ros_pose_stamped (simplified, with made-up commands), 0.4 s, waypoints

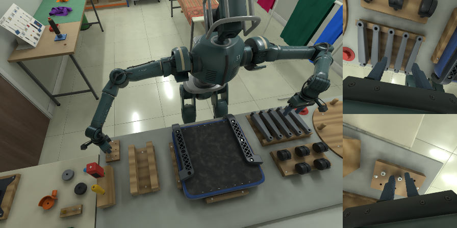R 296 -701 42, 0 0 -100, -84 -54 0, 24. L 365 326 222, 0 0 -100, 1 -100 0, 60. Base. Camera 766 -377 968, -57 8 -82, 18 98 -3
right_pose: {position: {x: 0.2960, y: -0.7010, z: 0.0418}, orientation: {x: 0.879, y: -0.477, z: 0.001, w: 0.001}}
right_gripper: {position: 0.0240}
left_pose: {position: {x: 0.3648, y: 0.3260, z: 0.2219}, orientation: {x: -1.000, y: -0.003, z: -0.001, w: 0.000}}
left_gripper: {position: 0.0602}
base: {forward: 0.0000, left: 0.0000, turn_left: 0.000}

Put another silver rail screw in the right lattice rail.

right_pose: {position: {x: 0.2954, y: -0.7003, z: 0.0417}, orientation: {x: 0.879, y: -0.477, z: 0.001, w: 0.001}}
right_gripper: {position: 0.0080}
base: {forward: 0.0000, left: -0.0001, turn_left: 0.000}
